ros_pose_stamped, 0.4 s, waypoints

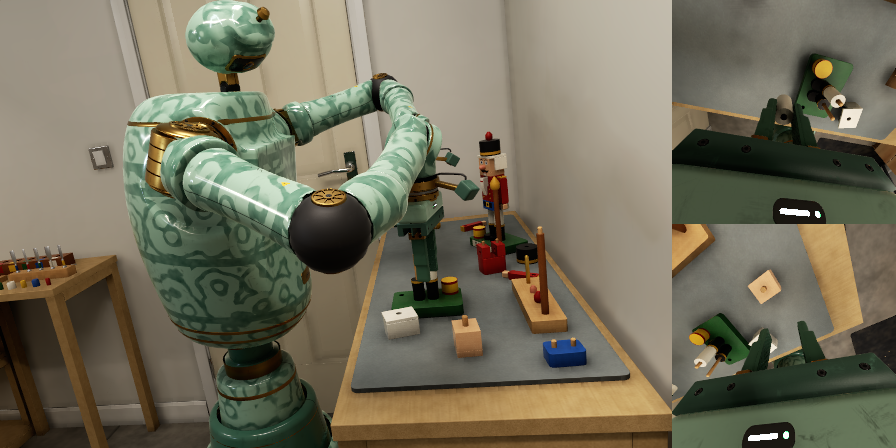R 403 -152 968, 0 0 -100, -27 -96 0, 38. L 392 138 969, 0 1 -100, -1 -100 -1, 21. Base. Camera 425 -958 1255, -19 95 -23, 97 16 -15
right_pose: {position: {x: 0.4029, y: -0.1524, z: 0.9683}, orientation: {x: 0.991, y: -0.137, z: -0.001, w: 0.002}}
right_gripper: {position: 0.0380}
left_pose: {position: {x: 0.3922, y: 0.1382, z: 0.9687}, orientation: {x: -1.000, y: 0.004, z: 0.000, w: 0.004}}
left_gripper: {position: 0.0215}
base: {forward: 0.0000, left: 0.0000, turn_left: 0.000}

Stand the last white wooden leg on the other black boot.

right_pose: {position: {x: 0.4029, y: -0.1524, z: 0.9684}, orientation: {x: 0.991, y: -0.137, z: -0.001, w: 0.001}}
left_pose: {position: {x: 0.3782, y: 0.0522, z: 0.9809}, orientation: {x: -1.000, y: 0.008, z: 0.000, w: 0.000}}
left_gripper: {position: 0.0003}
base: {forward: 0.0000, left: 0.0001, turn_left: 0.000}
